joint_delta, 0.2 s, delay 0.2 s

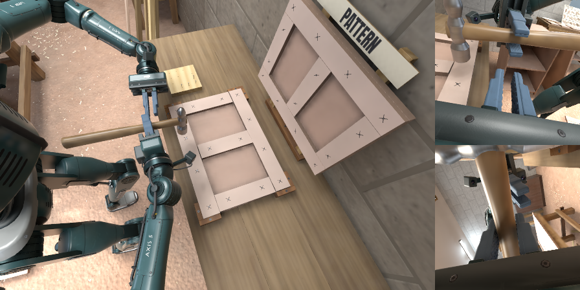R joints 44 43 -68 116 -53 26 22, 363 46 150, 0 100 -9, -6 -9 -99, 23. L joints 57 61 -81 103 -20 55 -103, 378 103 115, -17 -97 -16, -98 17 1, 13. Torso joints 351. Base. Camera 417 -295 646, 19 39 -90, 94 -34 5

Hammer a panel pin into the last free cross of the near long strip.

R502499499500498499499477 L499500500499501501499500 B500518500
